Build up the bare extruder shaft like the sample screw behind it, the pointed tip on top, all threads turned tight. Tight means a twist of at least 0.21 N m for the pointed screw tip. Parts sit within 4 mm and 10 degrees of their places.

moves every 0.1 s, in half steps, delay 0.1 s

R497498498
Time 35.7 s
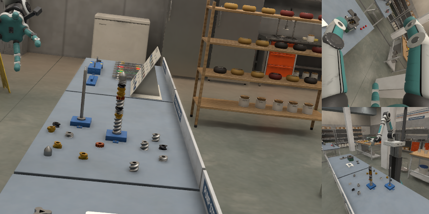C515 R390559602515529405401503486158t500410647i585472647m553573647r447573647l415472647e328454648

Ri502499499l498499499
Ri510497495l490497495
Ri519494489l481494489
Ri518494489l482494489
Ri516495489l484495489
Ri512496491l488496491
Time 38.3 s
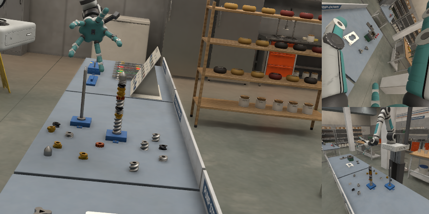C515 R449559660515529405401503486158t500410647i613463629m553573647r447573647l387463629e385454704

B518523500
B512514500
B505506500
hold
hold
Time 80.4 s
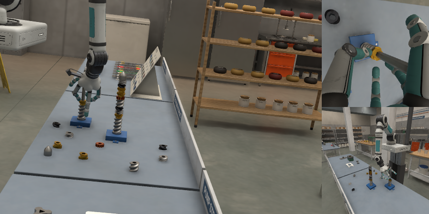C515 R430637770478585549582489556041t500473646i591470644m519524647r484523646l400467640e424484731

R507470465479478492500t500497500i513496490m500501499r499501500
R504488465473472491500i509497492l496499496
R501504463469466489500i506498495l495498495
R496518456467460485500l494498494
R492530444469458481500i502499499
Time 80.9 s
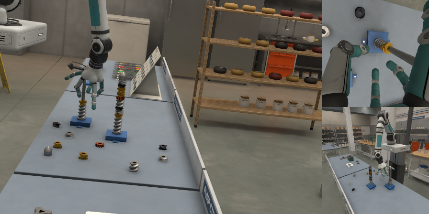C515 R432631760478594526567496574050t500467647i611464631m520527646r481527646l392465633e417476730

R486538433473458479500
R480542428481458481500
R473546425487458483500
R465552426493460484500r499500500
R464554432499464486500
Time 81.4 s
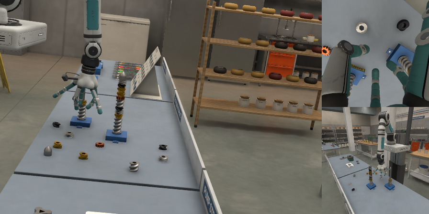C515 R429642741490600499534504594050t500467647i613463629m520527646r481527646l388463629e419479734

R467552443504472489500
R474546458505480491500
R482534475501488494500
R491522488499494497500
R496510495
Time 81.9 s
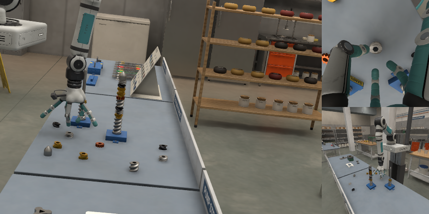C515 R423655728500600500512500599050t500467647i613463629m520527646r480527646l388463629e428491730

hold
hold
R498508499t500501500m499499500r501499500
R497520501t500502500
R497534501t500505498i498501501m497497499r503497499l501501502
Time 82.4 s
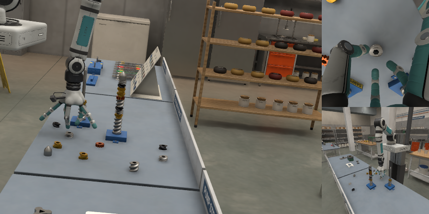C515 R422657728500600500510500599050t500467647i613463629m520527646r480527646l388463629e429493730

R498540499t500502500i500500499m499498500r501499500l499500500
R498534499t500501500i501500499m499499500l500500501
R497524498t500504499i498501502m498497499r502498499l503501502
R497512498t500501501i501500500m499499501r501499501l501500500
R498504499t500503501m498497501r502497501l499499499
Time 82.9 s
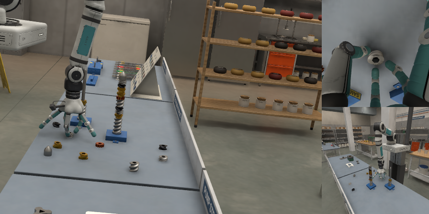C515 R422666728500600500510500599043t500471646i612464630m518524646r482525646l388464630e433503732

Rt500503501m498497501
R498500499t500505500m497496500r503496500l499500499
Rt500505500m496495500r503495500
Rt500505500m497495500r503495500
Rt500501499m499499499r501499499
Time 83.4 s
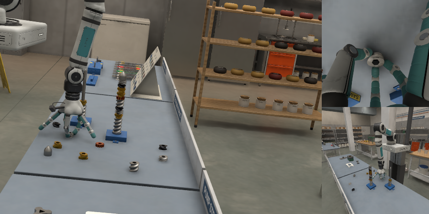C515 R422667728500600500510500599034t500476647i613463629m515521647r485521647l388463629e433503732

Rt500504498m498497498r502497498l501500501
Rt500508496i497501503m496494496r504495497l503501503
R498496499t500510495i493502506m495493496r505494496l505502505
R498486499i493502506l506502505
R500474500500502500500i493502505l506502505
R500454507500506500500t500508496i494502505m495493496r505494497l506502505
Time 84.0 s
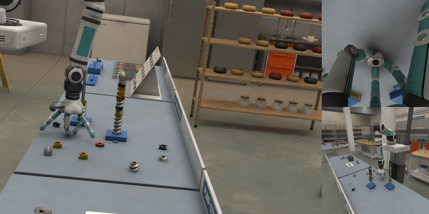C515 R422667728500600500510500599031t500478646i608465633m514519647r486519646l391465632e433502732

R498434515500512500500i494502504l506502504
R501416526500520500500i494502504l506502504
R503404534500526500500l506502504
R503400542500530500500i494502503l507502504
R502400543500532500500i494502503l507502504
